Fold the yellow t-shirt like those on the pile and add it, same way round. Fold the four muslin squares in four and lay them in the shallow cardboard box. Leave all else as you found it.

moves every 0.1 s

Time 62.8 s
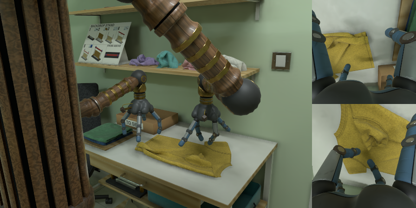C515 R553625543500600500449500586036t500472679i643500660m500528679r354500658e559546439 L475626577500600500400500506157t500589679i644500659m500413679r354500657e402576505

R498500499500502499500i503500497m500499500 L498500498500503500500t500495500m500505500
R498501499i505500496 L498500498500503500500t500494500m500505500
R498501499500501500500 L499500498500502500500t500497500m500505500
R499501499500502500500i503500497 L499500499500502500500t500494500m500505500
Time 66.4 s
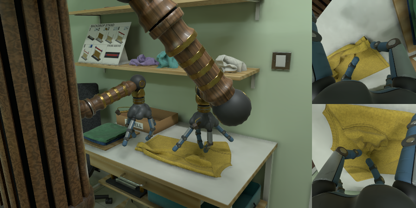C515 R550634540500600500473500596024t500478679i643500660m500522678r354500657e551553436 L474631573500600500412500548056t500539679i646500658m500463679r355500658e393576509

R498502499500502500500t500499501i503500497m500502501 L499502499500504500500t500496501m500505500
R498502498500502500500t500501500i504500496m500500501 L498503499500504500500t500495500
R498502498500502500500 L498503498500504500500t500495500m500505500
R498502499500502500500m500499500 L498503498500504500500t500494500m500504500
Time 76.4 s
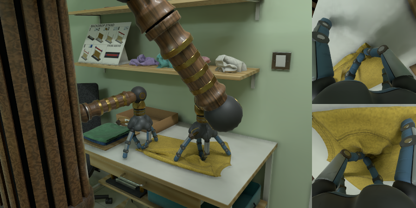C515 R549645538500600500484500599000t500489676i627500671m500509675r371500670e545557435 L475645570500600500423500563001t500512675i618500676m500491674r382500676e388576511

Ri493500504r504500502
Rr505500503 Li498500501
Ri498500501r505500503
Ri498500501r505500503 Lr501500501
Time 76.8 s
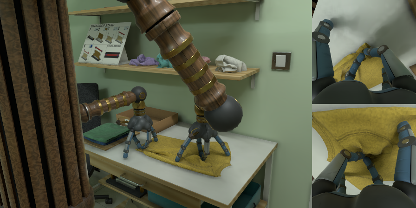C515 R549645538500600500484500599000t500489676i622500675m500509675r376500674e545557435 L475645570500600500423500563001t500512675i616500677m500491674r384500677e388576511

Ri498500501
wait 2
R499497498i498500501 L498499499
R498493497 L498496499
R496489496 L497492498
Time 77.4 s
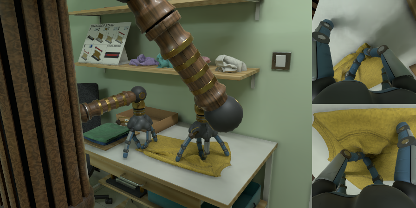C515 R549644538500600500484500599000t500490676i619500676m500509675r378500675e545557435 L474644570500600500423500563001t500511676i616500677m500491674r384500677e388576511

R495485495 L497489497
R495483495i499500500 L496488497
R496483495 L496488497
R496484495i499500500 L497488498
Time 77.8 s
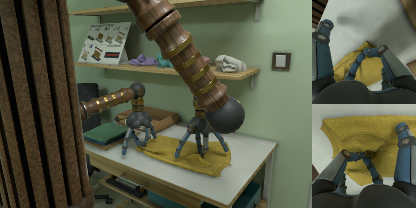C515 R547637536500600500484500599000t500490676i618500676m500509675r378500675e546557432 L473639568500600500423500563001t500511675i616500677m500491674r384500677e386576512

R496484495i498500501 L497488498
R495483495 L497488498
R496483495 L497488498
R496485495i499500500 L497489498
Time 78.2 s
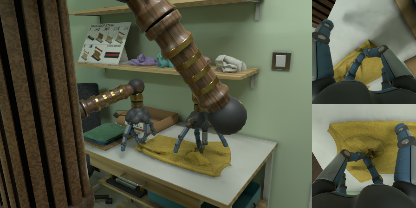C515 R545630533500600500484500599000t500490676i616500677m500509675r378500675e546557429 L472634568500600500423500563001t500511675i616500677m500491674r384500677e385576512

R496488496 L497491498
R497491497 L498493498
R498493498 L498495498
hold
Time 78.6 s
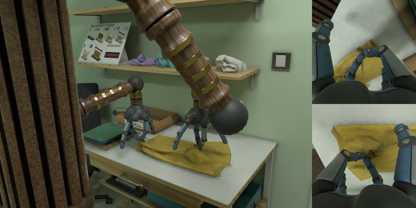C515 R544626532500600500484500599000t500490676i615500677m500509675r378500675e547557428 L472631567500600500423500563001t500511675i616500677m500491674r384500677e384576512

hold
hold
hold
hold
R498493496 L499496500
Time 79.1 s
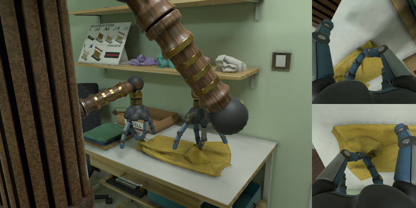C515 R544625532500600500484500599000t500490676i615500677m500509675r378500675e547557428 L472630567500600500423500563001t500511675i616500677m500491674r384500677e384576512

R496486491 L498492500
R494481486e504497489 L497489499
R492479483 L497488497
R493479483 L496489497
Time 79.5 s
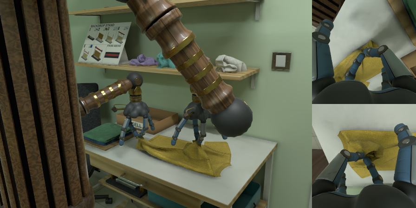C515 R542617526500600500484500599000t500490676i615500677m500509675r378500675e548556423 L471626567500600500423500563001t500511675i616500677m500491674r384500677e384576512

R492481483 L495491497
R492484483 L495493496
R492486484 L495494495
R492488484 L494495495
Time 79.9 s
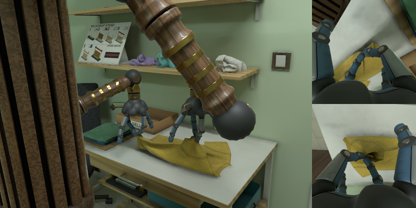C515 R539610518500600500484500599000t500490676i615500677m500509675r378500675e547555416 L469623565500600500423500563001t500511675i616500677m500491674r384500677e382576513

R493490484e509491488 L494497495
R492493484e516485488 L494498494
R492494484e511489488 L493498494
R491496485 L493499494
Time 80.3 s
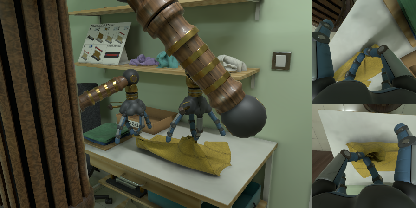C515 R536607511500600500484500599000t500490676i615500677m500509675r378500675e552551410 L467622562500600500423500563001t500511675i616500677m500491674r384500677e378576515

R491497485 L493499493e490498506
R491499485 L493501492e488498507
R492502485 L493503492
R492506486 L491506491
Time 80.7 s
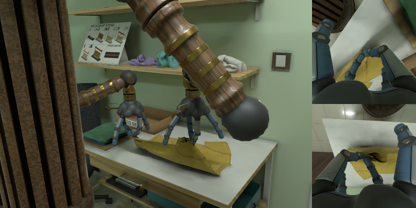C515 R533608505500600500484500599000t500490676i615500677m500509675r378500675e550550404 L464623559500600500423500563001t500511675i616500677m500491674r384500677e372575518

R491508486 L491508490
R491511486 L490512489
R491514486 L489514487
R491517486 L488516486
